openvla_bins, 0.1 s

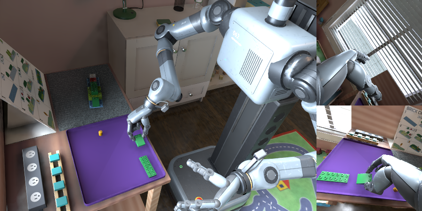R -80 126 1001, 3 90 43, -99 10 -13, 12, tips 14 27 123, 25 67 124, 6 44 65, -13 41 57. L 71 196 605, -95 -28 11, 28 -71 65, 96, tips 17 13 122, 29 -106 123, 6 -107 125, -18 -107 121. Base. Camera 849, 10 -71 -70

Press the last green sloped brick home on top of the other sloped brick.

118 114 132 128 131 129 0 128 128 128 128 128 128 128 128 128 128 128 128 128 128 128 128 128 128 255 128 128 128 128 128 128 128 128 128 128 128 128 128 128 128
